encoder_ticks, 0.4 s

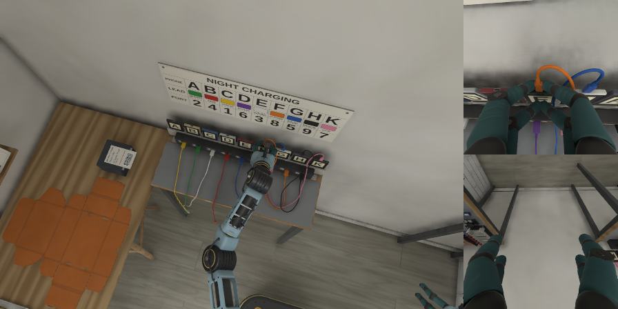R joints 27 76 22 132 -92 109 128, 389 -351 1056, 57 0 -82, 0 100 0, 112, tips 19 -66 131, 19 66 131, -19 66 131, -19 -66 131. L joints 69 29 -34 68 32 -72 106, 744 307 989, 77 7 -63, 4 -100 -7, 5, tips 19 8 129, 19 -14 131, -19 -5 130, -19 5 130. Torso joints 568. Base. Camera 267 294 2227, 32 10 -94, 28 -96 0
2350,2909,2295,3552,1001,3289,3506,112,19,-66,131,19,66,131,-19,66,131,-19,-66,131,2833,2381,1658,2816,2414,1223,3254,5,19,8,129,19,-14,131,-19,-5,130,-19,5,130,568,0,0,2048

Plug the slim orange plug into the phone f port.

2354,2917,2287,3549,1004,3283,3507,112,19,-66,131,19,66,131,-19,66,131,-19,-66,131,2833,2377,1656,2802,2416,1226,3250,0,19,-14,117,19,22,108,-19,26,106,-19,-26,106,568,0,0,2048
